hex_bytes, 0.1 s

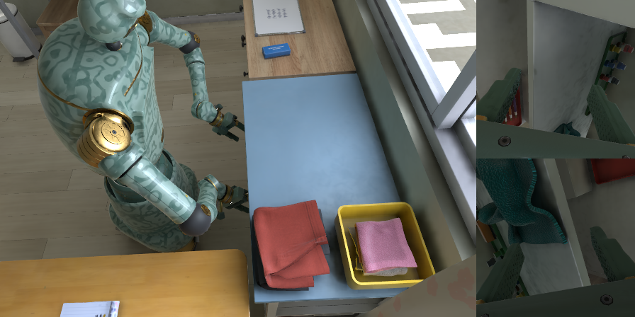R -13 1179 543, 74 66 -10, -66 75 6, 72. L -52 1121 859, 73 67 -13, 66 -74 -11, 72. Base. Camera 1695, -5 83 55, 100 6 0

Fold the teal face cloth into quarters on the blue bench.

8008008008008008005917FF7F780680080080058D800800800
